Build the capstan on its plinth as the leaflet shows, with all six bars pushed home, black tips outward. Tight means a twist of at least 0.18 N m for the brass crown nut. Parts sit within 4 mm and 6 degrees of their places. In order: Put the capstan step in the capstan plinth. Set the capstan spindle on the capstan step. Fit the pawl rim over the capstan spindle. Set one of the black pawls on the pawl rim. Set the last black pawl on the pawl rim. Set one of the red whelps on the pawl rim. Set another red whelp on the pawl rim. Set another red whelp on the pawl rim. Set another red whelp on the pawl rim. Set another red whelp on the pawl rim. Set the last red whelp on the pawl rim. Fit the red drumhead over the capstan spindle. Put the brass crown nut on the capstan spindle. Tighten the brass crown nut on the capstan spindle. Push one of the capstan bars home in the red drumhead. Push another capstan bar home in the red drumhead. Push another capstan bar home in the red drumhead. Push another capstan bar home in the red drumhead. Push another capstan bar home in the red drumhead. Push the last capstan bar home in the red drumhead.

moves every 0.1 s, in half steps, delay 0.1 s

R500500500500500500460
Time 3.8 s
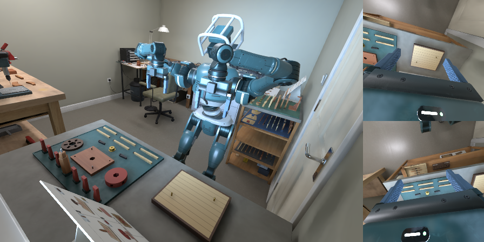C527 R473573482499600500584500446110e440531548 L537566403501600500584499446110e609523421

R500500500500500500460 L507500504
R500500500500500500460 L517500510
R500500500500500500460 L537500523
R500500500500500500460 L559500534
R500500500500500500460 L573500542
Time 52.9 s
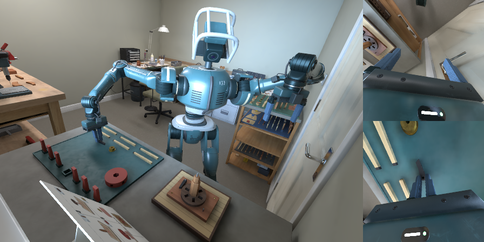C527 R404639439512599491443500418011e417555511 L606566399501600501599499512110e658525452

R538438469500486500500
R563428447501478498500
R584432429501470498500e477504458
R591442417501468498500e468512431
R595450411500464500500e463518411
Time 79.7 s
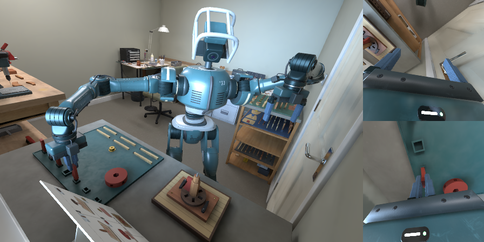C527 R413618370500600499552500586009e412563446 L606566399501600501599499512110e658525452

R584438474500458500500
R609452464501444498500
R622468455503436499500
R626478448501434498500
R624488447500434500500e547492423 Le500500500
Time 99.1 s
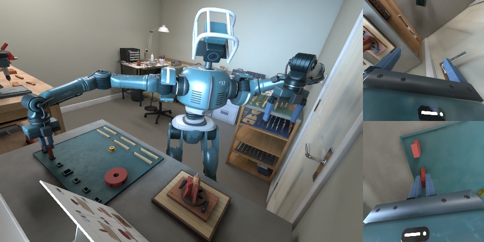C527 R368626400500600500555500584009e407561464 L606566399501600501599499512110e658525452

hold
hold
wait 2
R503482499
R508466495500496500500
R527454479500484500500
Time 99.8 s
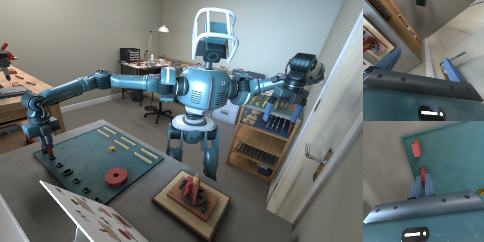C527 R368623400500600500554500584009e407561464 L606566399501600501599499512110e658525452

R551450459500468500500
R582454440500454500500
R604460430501442498500
R616466430501438498500
R619470433501436498500
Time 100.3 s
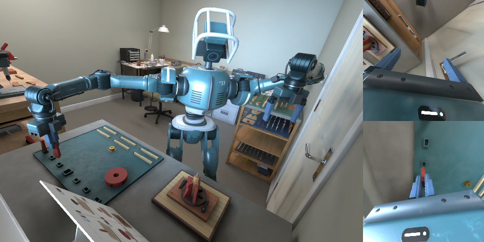C527 R390611385499600500514500599009e408561458 L606566399501600501599499512110e658525452

R622472436501436498500
R624474440501436498500
R626474444500436500500
R627474447500436500500e523498436 Le500500500
R628474449499436497500e528494432
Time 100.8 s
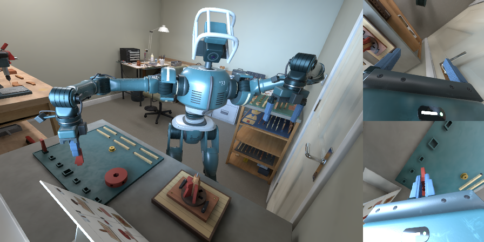C527 R420605372499600500462499593009e411563447 L606566399501600501599499512110e658525452

R629474450501436498500
R630474453501436498500
R631474456500438500500
R631474459498438499500
R630474460501436498500
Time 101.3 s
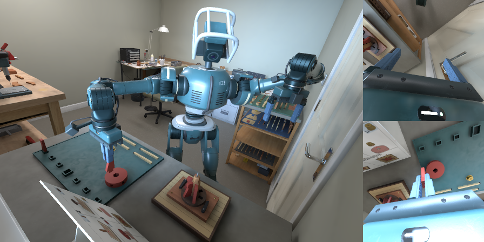C527 R457597359499600500414499552009e425562424 L606566399501600501599499512110e658525451

R632476461501436498500
R633480464500436500500e578482431
R636484466498434499500e585474435
R635486468499434497500e591468441
R636490471501436498500e599474446
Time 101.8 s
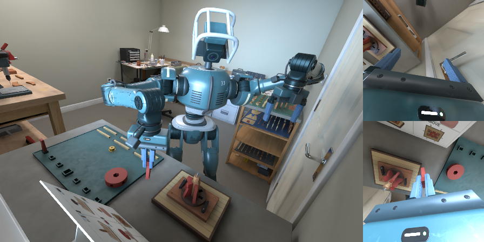C527 R492592350499600500400499494009e446556406 L606567399501600501599499512110e658526452

R637492472498436499500
R639502477498434499500
R637510483498436499500
R630522491500440500500
R616532503500444500500
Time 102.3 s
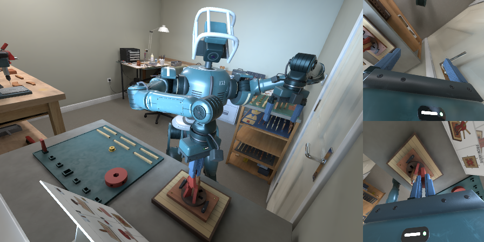C527 R528593345499600500419500441009e476554396 L606566399501600501599499512110e658525451

R577540519498456499500
R534544533499468497500
R492558535501474498500
R476572532501478498500
R477570521500486500500
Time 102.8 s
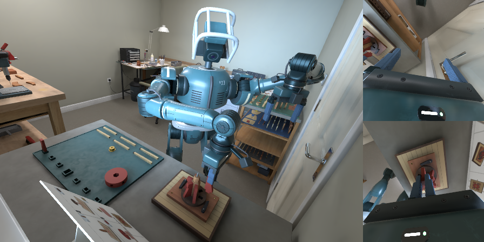C527 R537605351499600500440500420009e479559396 L606566399501600501599499512110e658525452

R486552510500494500500
R495528504
R499510502
hold
R500500500
hold
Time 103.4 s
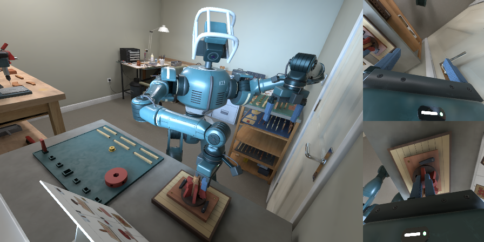C527 R534614353500600500444500417009e473565396 L606566399501600501599499512110e658525452

R497500501
R496502502
R495504504
R497506505
R498508503
R499510502
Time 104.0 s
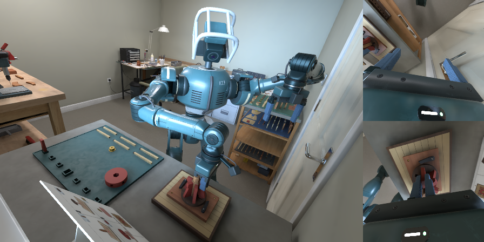C527 R534615354500600500444500417009e471565397 L606566399501600501599499512110e658525452

R499510502
R500510500
R500510500
R500510500
R500508500
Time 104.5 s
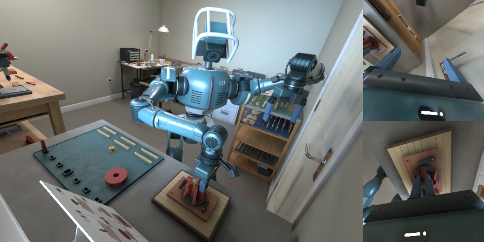C527 R533618354500600500444500417009e471567397 L606566399501600501599499512110e658525452

R500506500
hold
hold
R500500500
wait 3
R500500500500500500510
R500500500500500500506
hold
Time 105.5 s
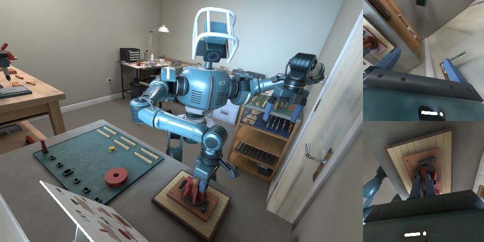C527 R533618354500600500444500417015e471567397 L606566399501600501599499512110e658525452

hold
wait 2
R500484500
R500464500
R496424500
R490392501
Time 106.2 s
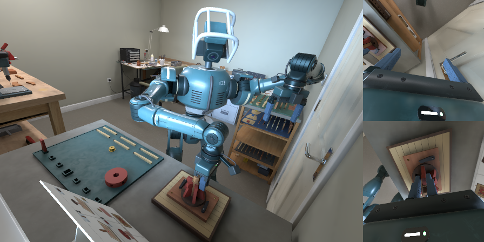C527 R533610354500600500444500417015e471563397 L606566399501600501599499512110e658525452

R477374507
R462380512500500500511
R439412519e448440520
R421450524e426452529
R398488531e400486540
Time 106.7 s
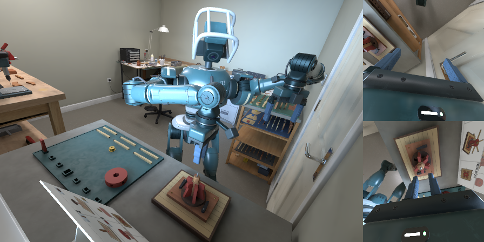C527 R521584358500600499444499417026e461548400 L606566399500600501599499512110e658525452

R383512538e392514546
R372522541e385520561
R368522543
R369524544
R371524542
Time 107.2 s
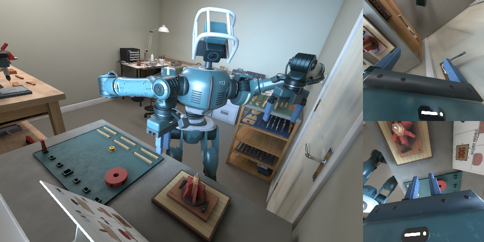C527 R488589368500600499444499417026e432553416 L606566399500600501599499512110e658525452

R369524541
R369522541502502501500
R371522542
R371522542
R371522542
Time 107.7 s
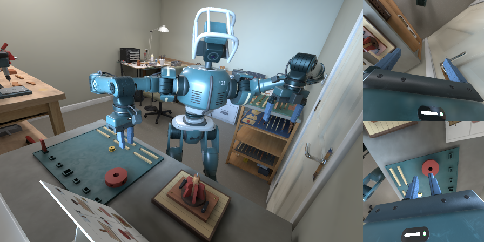C527 R454595379500600499443500418026e414558441 L606566399500600501599499512110e658525452

R369522541
R369522541
R371522542
R371522542
R369522541
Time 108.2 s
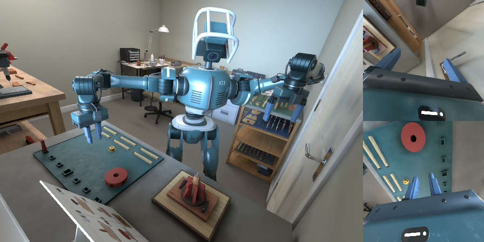C527 R423600389501600500443500418026e408560459 L606566399500600501599499512110e658525452

R371524542
R371526542501500503500
R369526541
R372526541e499504513
R372528541e498506503
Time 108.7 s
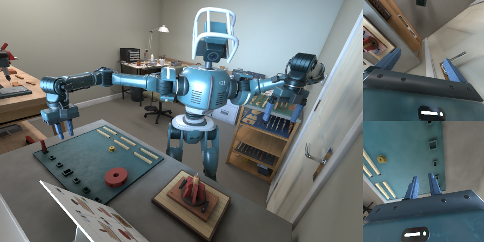C527 R389607399500600500443500418026e407560472 L606566399500600501599499512110e658525452

R372530541e499504490
R377532539
R387536534
R417534524
R449526513501500503500
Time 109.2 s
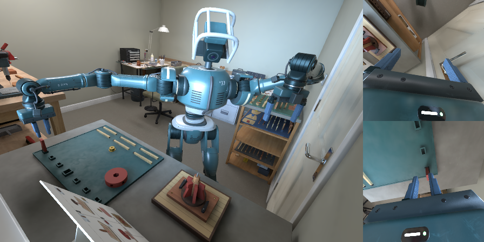C527 R356616410501600500443500418026e407561465 L606566399501600501599499512110e658525452

R478514505
R494506499
hold
hold
hold
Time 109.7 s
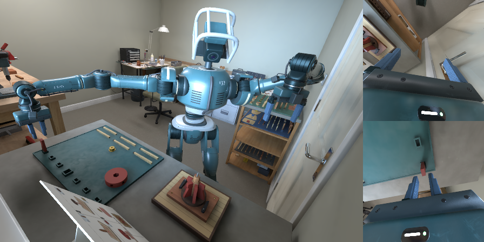C527 R353618411500600500443500418026e408561463 L606566399501600501599499512110e658525452

hold
R504514498500502500500
R506530494
R503538495500502500500
R501534498
R500522500
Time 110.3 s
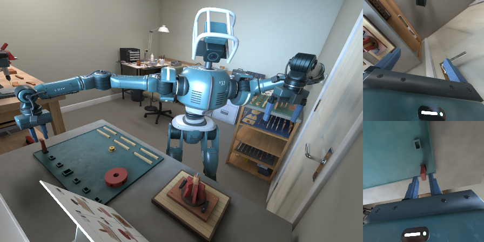C527 R354624410499600500442500419026e408562462 L606566399501600501599499512110e658525452

R500508500
hold
R500500500500500500474
hold
hold
